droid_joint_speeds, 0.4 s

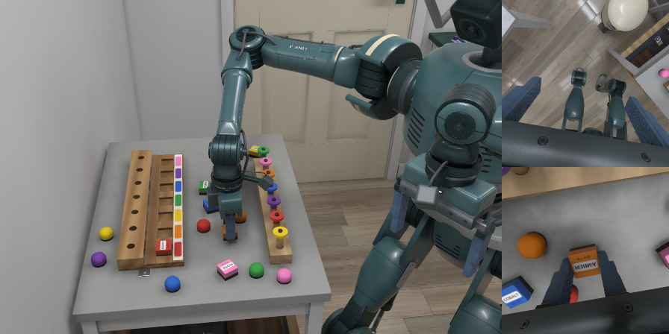R joints 99 68 -122 112 -96 66 74, 391 -329 26, 0 1 -100, 50 87 1, 32. L joints 119 42 -93 109 -64 98 -111, 389 150 308, 0 0 -100, 0 -100 0, 110. Torso joints 369. Base. Camera 953 425 819, -53 -64 -55, -77 64 0

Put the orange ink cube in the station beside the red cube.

[0.24, -0.10, 0.02, -0.59, 0.40, 0.18, -0.51, 0.75, 0.01, -0.01, 0.00, -0.01, 0.01, 0.01, 0.00, 0.00, -0.005, 0.000, 0.000, 0.000]
